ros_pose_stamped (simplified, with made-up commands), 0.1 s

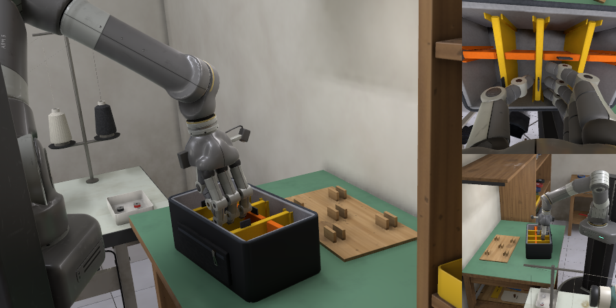R 336 -280 117, 3 -11 -99, -76 -64 5, 20, tips 0 -23 175, 30 21 178, 0 21 178, -30 21 178. Base. Camera -679 -479 559, 94 16 -30, 14 -99 -10
pose: {position: {x: 0.3356, y: -0.2798, z: 0.1174}, orientation: {x: 0.906, y: -0.420, z: 0.038, w: 0.043}}
gripper: {position: 0.0203}
thumb: {thumb_x: 0.0000, thumb_y: -0.0230, thumb_z: 0.1755}
index: {index_x: 0.0303, index_y: 0.0206, index_z: 0.1783}
middle: {middle_x: 0.0000, middle_y: 0.0206, middle_z: 0.1778}
ring: {ring_x: -0.0303, ring_y: 0.0210, ring_z: 0.1782}
base: {forward: 0.0000, left: 0.0000, turn_left: 0.000}

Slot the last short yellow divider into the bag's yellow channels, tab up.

pose: {position: {x: 0.3373, y: -0.2817, z: 0.1463}, orientation: {x: 0.905, y: -0.421, z: 0.054, w: 0.043}}
gripper: {position: 0.0205}
thumb: {thumb_x: 0.0000, thumb_y: -0.0233, thumb_z: 0.1754}
index: {index_x: 0.0303, index_y: 0.0208, index_z: 0.1782}
middle: {middle_x: 0.0000, middle_y: 0.0201, middle_z: 0.1778}
ring: {ring_x: -0.0303, ring_y: 0.0213, ring_z: 0.1782}
